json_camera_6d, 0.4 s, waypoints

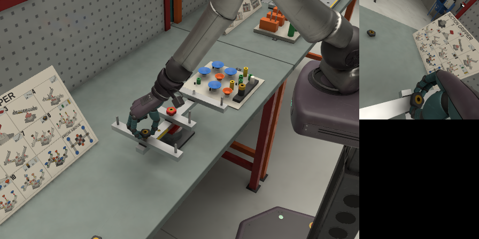R -107 40 1152, 0 76 65, -97 17 -19, 26, tips 16 26 124, 23 67 125, 6 67 125, -10 43 56, -22 42 51. Base. Camera 909, 0 -76 -65
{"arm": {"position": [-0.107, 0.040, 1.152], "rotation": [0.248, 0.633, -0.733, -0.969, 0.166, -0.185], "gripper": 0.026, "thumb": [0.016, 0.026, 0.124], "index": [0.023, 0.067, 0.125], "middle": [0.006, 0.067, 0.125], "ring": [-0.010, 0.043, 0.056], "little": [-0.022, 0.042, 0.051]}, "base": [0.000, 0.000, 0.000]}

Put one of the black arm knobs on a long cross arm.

{"arm": {"position": [-0.106, 0.042, 1.152], "rotation": [-0.599, 0.527, -0.603, -0.801, -0.386, 0.458], "gripper": 0.012, "thumb": [0.018, 0.047, 0.118], "index": [0.022, 0.058, 0.123], "middle": [0.006, 0.056, 0.122], "ring": [-0.010, 0.043, 0.056], "little": [-0.021, 0.042, 0.051]}, "base": [0.000, 0.000, 0.000]}
